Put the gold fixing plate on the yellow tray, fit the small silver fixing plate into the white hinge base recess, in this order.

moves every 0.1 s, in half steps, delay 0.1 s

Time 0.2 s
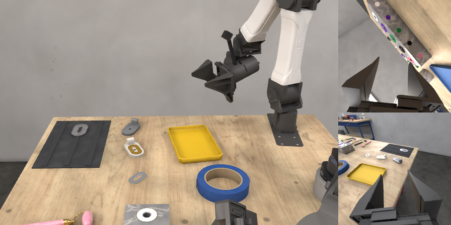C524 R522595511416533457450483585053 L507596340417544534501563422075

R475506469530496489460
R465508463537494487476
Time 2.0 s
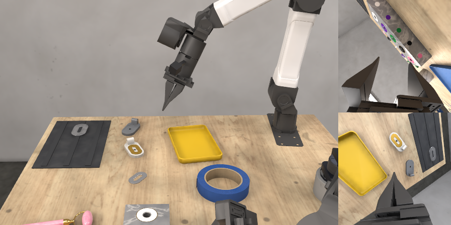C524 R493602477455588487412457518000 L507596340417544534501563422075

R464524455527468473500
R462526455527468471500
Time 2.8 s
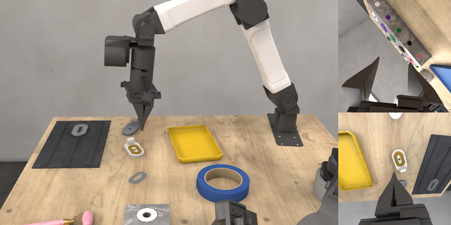C524 R479611463486599503404487474000 L507596340417544534501563422075

R488542512511482480500
R494538512
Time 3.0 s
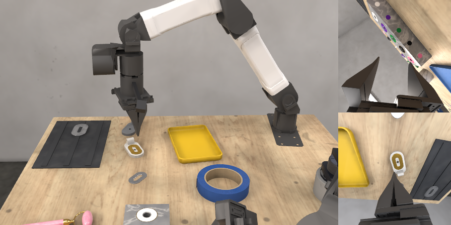C524 R477615463493600506405496468000 L507596340417544534501563422075

R498528510504494494500
R496516508
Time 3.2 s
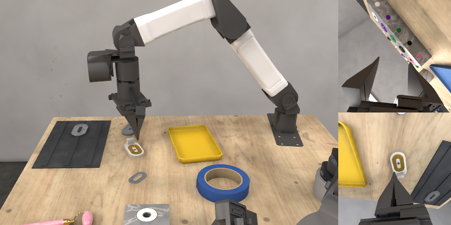C524 R477618464496600507406499465000 L507596340417544534501563422075

R494508506
hold
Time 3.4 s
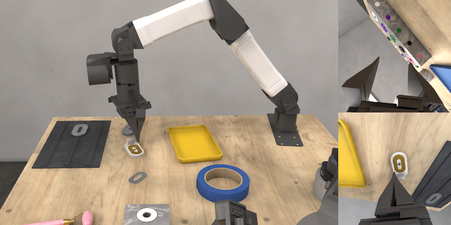C524 R477619464497600508407500464000 L507596340417544534501563422075

hold
R498500502500500500500
R498486490498500502500
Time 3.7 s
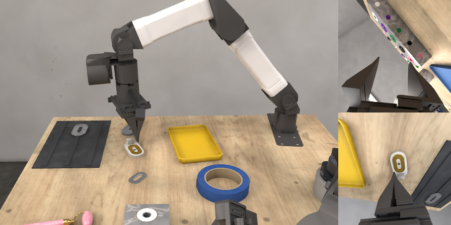C524 R477619464497600508407500464000 L507596340417544534501563422075

R497472476496502504500
R494472460494502504500
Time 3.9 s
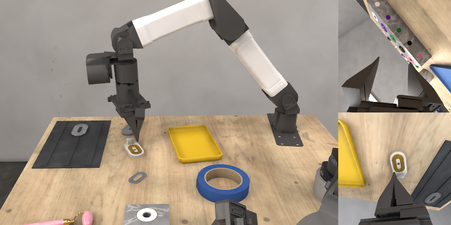C524 R477618463497600507407499464000 L507596340417544534501563422075

R494480446494502504500
R491494462494502506500
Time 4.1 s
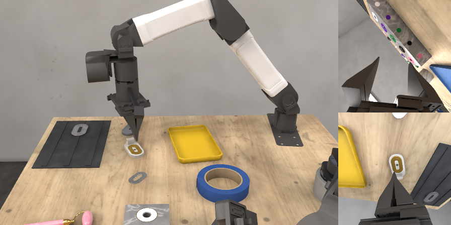C524 R476616460496600506406498465000 L507596340417544534501563422075

R490510488494502506500
R492524504
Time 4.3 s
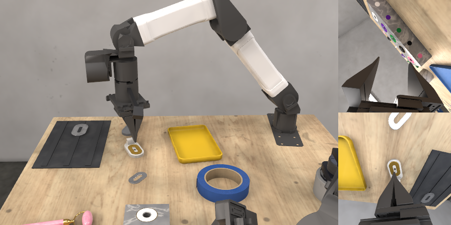C524 R475616457494600504406496466000 L507596340417544534501563422075

R498528506
R500520508
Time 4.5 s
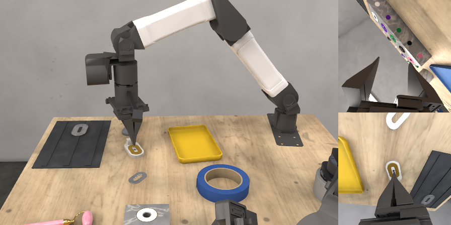C524 R475618458493600503406495466000 L507596340417544534501563422075

hold
R500504502
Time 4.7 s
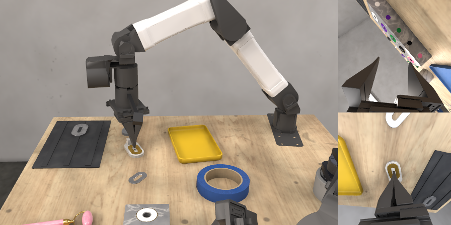C524 R475620458493600503406494466000 L507596340417544534501563422075

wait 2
R502504498500500498500
R506508494502500498500
R504512496
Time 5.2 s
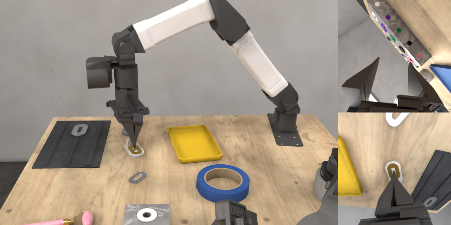C524 R475620458493600504406495465000 L507596340417544534501563422075

R504514496
R504514496
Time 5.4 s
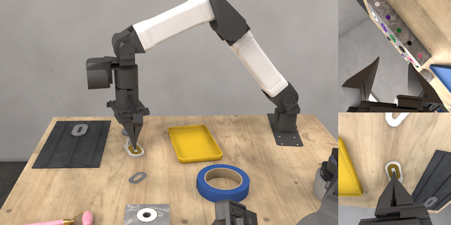C524 R475621458493600504406495466000 L507596340417544534501563422075

R502512496500500500510
R502510498500500500507
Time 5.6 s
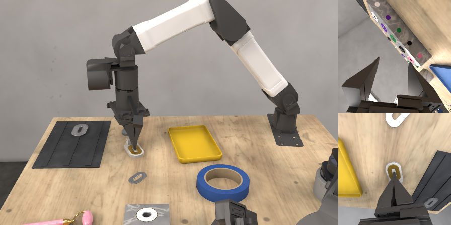C524 R475622458493600504406495466000 L507596340417544534501563422075

R502508498
hold
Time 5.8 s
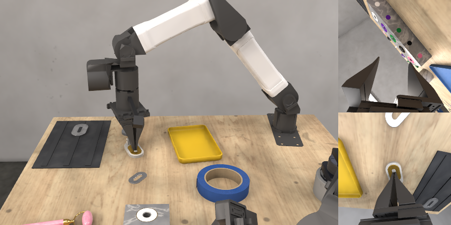C524 R475622458493600504406494466003 L507596340417544534501563422075

R502506498
R502492498
R500478496
R500462494500500502500
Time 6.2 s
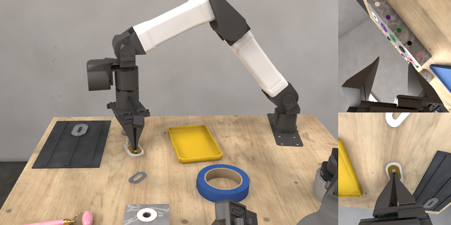C524 R476621458493600504406495466003 L507596340417544534501563422075

R498454490
R498462492
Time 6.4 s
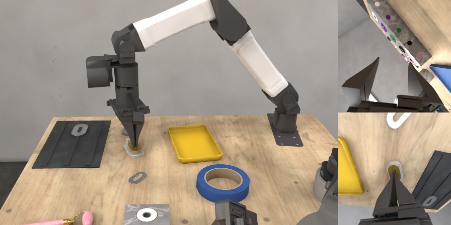C524 R476618457493600504406495466003 L507596340417544534501563422075

hold
R498484498500500502500
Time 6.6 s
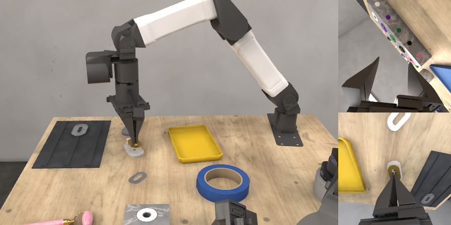C524 R476616456493600504406495466003 L507596340417544534501563422075

hold
hold
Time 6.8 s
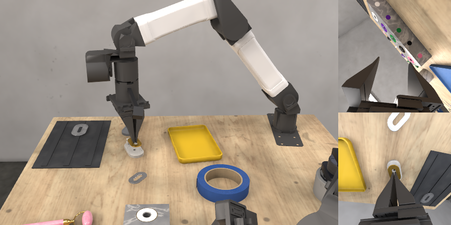C524 R476615456493600504406495466003 L507596340417544534501563422075

hold
R510482500500492500500
R524474501500484500500
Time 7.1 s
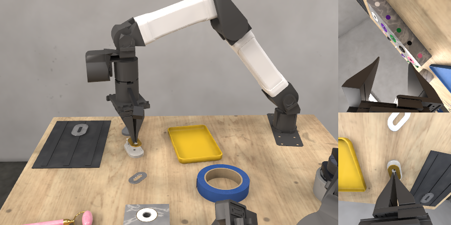C524 R476615457493600504406495466003 L507596340417544534501563422075

R544472506500474502500
R563476512500466502500
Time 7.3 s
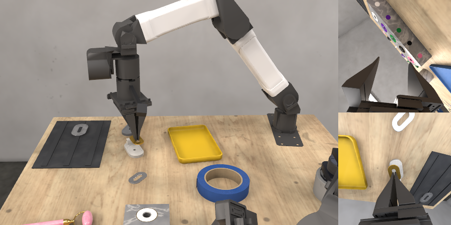C524 R478613457493600503408495461003 L507596340417544534501563422075

R579486517500460500500
R585496519502456500500
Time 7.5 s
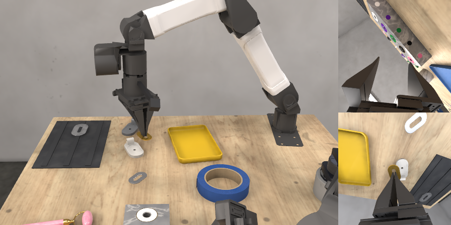C524 R483611458493600503413495452003 L507596340417544534501563422075

R589500517502454500500
R589504517502456502500
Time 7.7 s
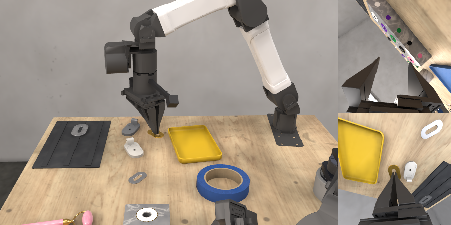C524 R491611460493600503420496440003 L507596340417544534501563422075

R587506519502456502500
R585512519500458502500
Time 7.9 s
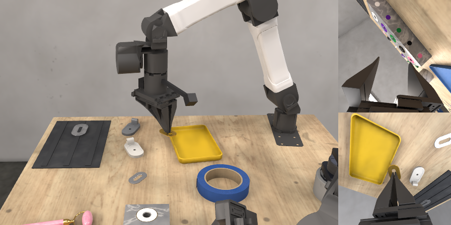C524 R498612461492600503428496431003 L507596340417544534501563422075

R579518517500460500500
R569526513502464500500
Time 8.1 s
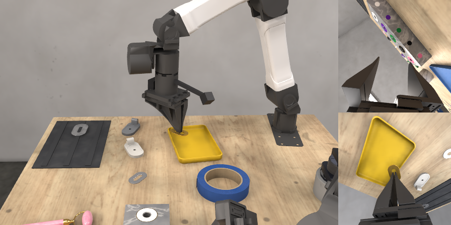C524 R506613463492600502437496422003 L507596340417544534501563422075

R548530508502472500500
R528530505500480500500
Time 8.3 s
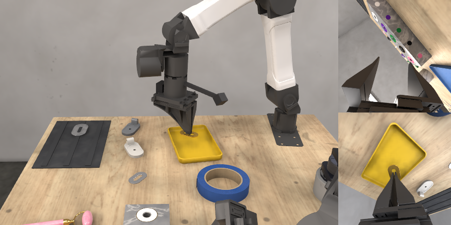C524 R511615464492600502446497416003 L507596340417544534501563422075

R512520502500490500500
hold
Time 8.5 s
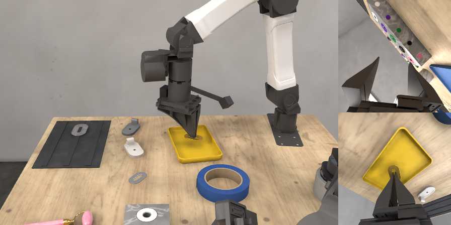C524 R513618465493600502450498413003 L507596340417544534501563422075

hold
hold
R500508500
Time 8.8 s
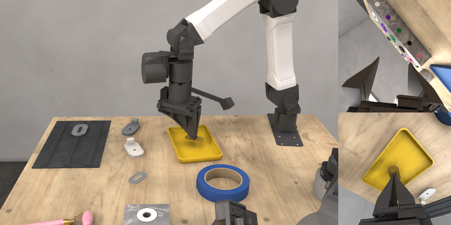C524 R514618465493600502450498413003 L507596340417544534501563422075

R500514500
R500518498
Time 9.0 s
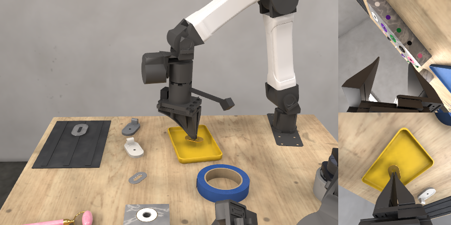C524 R514619465492600502450498413003 L507596340417544534501563422075

R500520498500498500500
R500520498
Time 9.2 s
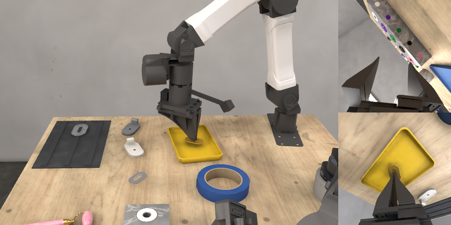C524 R513620465492600502451497413003 L507596340417544534501563422075

R502518500
hold
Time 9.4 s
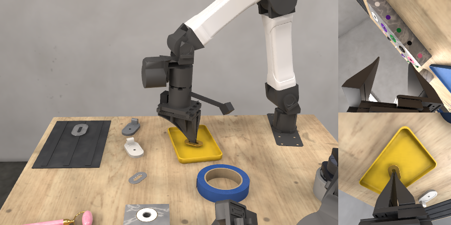C524 R513622465492600502451497413003 L507596340417544534501563422075

hold
hold
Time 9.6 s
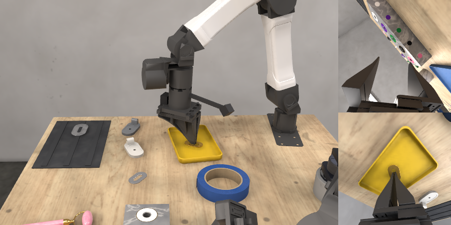C524 R513622465492600502451497413003 L507596340417544534501563422075

R500504500500498500495
hold
hold
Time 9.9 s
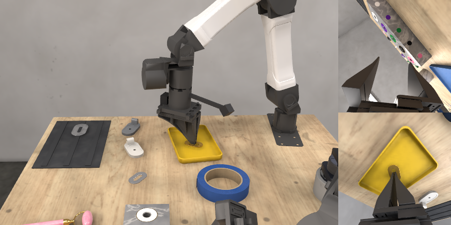C524 R513622465492600502451497413000 L507596340417544534501563422075

hold
R502504500500500498500
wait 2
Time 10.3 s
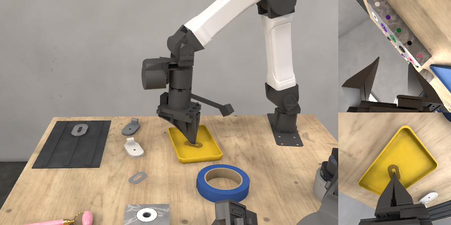C524 R513623465492600501451497413000 L507596340417544534501563422075

hold
R500484498500498500500
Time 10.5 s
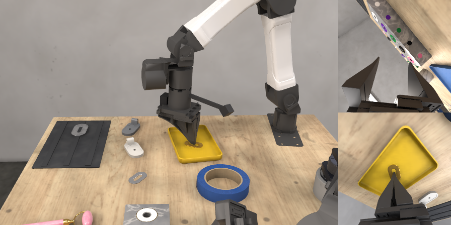C524 R513623465492600502451497413000 L507596340417544534501563422075

R496468494500496502500
R485460487498484502500
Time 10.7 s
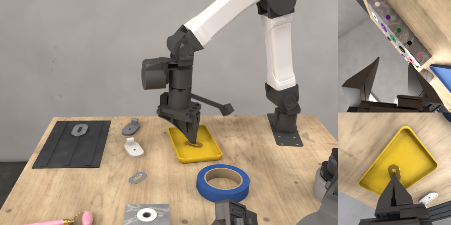C524 R514622465492600502451498413000 L507596340417544534501563422075

R475462475496470502539
R467468467496460504500
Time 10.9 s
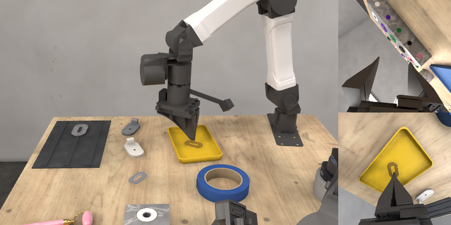C524 R512618464492600501456497410000 L507596340417544534501563422075

R462476461496456504500
R462482461498456504500
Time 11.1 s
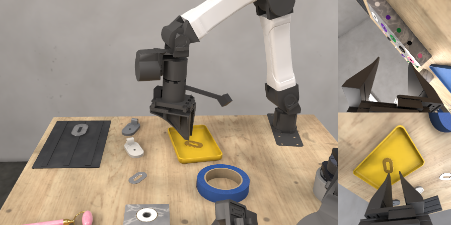C524 R509616461490599499467495406035 L507596340417544534501563422075

R460484462498456504500
R461486464498456504500
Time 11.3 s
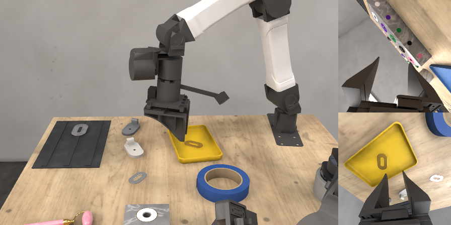C524 R506614458489599497479494402039 L507596340417544534501563422075

R459486464496456504500
R458488462498456506500
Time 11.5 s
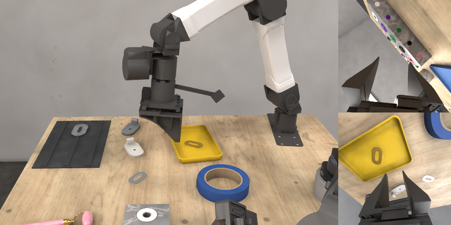C524 R502613455488599495492494401039 L507596340417544534501563422075

R458488458498454506500
R458492454498454506500
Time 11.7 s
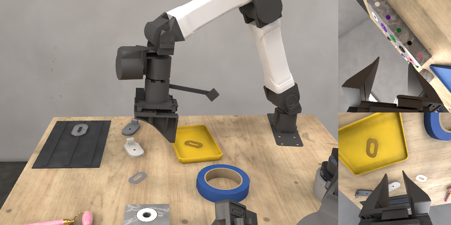C524 R498612452487599492505493400039 L507596340417544534501563422075

R458496454498456508500
R460498458498456508500
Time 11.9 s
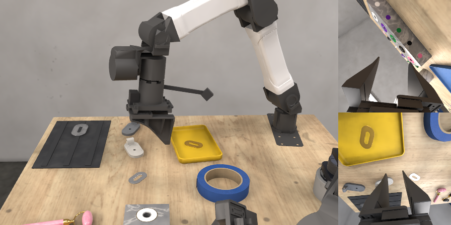C524 R495611448486598490519493402039 L507596340417544534501563422075

R462500461500456508500
R460502460500456508500
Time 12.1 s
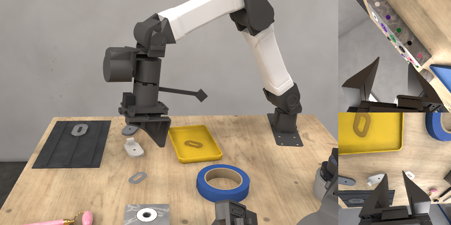C524 R491611444484598488532493405039 L507596340417544534501563422075

R460504458500456508500
R458506456498456510500
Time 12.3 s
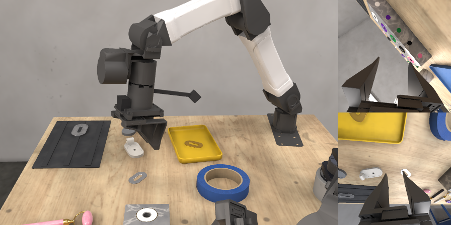C524 R488611441483598486544494410039 L507596340417544534501563422075

R458510454498456512500
R464514455500456512500
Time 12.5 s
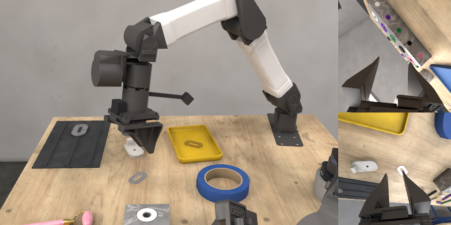C524 R484611437482597483555496417039 L507596340417544534501563422075

R472520455500458512500
R487526465500462512500
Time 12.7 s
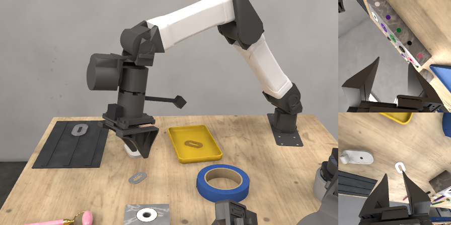C524 R481612434481596481565498424039 L507596340417544534501563422075

R501528474500468510500
R507536482502478506500
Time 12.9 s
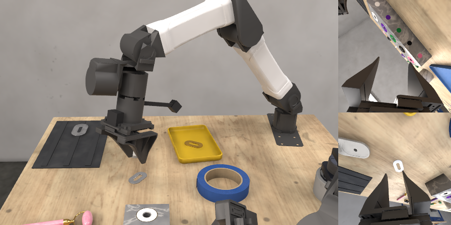C524 R480614431479595479573501432039 L507596340417544534501563422075

R510536488502490500500
R506522490
